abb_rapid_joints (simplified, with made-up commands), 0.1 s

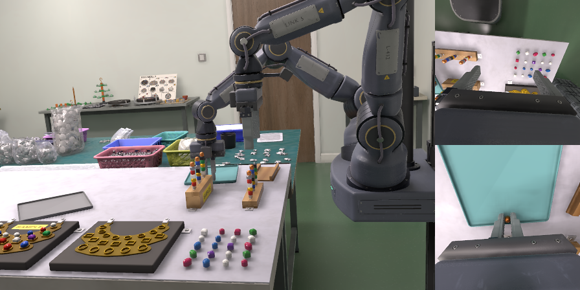R joints -15 59 2 71 -25 58 -65, 568 -49 875, 0 0 -100, -99 -12 0, 12. L joints -6 0 -14 105 -21 73 -2, 363 330 1079, 0 0 -100, 0 100 0, 110. Torso joints 525. Base. Camera 208 1390 1297, 22 -95 -21, -98 -20 -8
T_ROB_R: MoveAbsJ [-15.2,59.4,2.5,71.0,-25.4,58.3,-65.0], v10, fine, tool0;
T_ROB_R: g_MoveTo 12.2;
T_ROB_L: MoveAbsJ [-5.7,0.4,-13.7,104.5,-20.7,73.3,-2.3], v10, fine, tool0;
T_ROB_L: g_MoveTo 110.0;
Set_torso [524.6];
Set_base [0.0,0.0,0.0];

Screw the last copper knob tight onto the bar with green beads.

T_ROB_R: MoveAbsJ [-15.8,57.6,2.9,71.3,-25.2,60.1,-65.3], v100, fine, tool0;
T_ROB_R: g_MoveTo 0.0;
Set_base [0.1,0.0,0.0];
